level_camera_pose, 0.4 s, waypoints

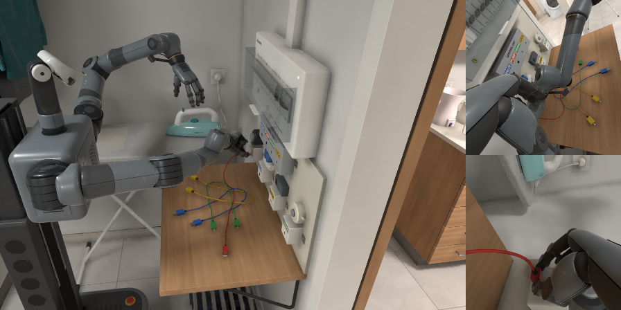R 75 710 1255, 69 70 16, -3 -20 98, 5, tips 17 32 123, 25 61 124, 6 45 63, -14 43 56. L -172 480 1268, 1 100 7, -72 -4 69, 96, tips 17 13 122, 29 -106 123, 6 -107 125, -18 -107 121. Base. Camera 815, 2 50 87, 100 -3 0
R519677564569570516497480598005t500500500i500500500m500500500r500500500 L457620567501600507428496569096t500500500i500500500m500500500r500500500 B500500500

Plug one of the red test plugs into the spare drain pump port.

R520678563569570516497481598000t503520493i499482492
